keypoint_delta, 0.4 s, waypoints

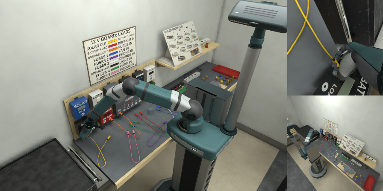R -391 1056 1026, -4 81 59, -69 40 -61, 2, tips 15 35 106, 19 58 108, 7 46 62. Base. Camera 1951, 0 57 82, 100 0 0

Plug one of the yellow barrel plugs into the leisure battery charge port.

R494499509499504493503500499t502506498i501492496m500500500 B500500500
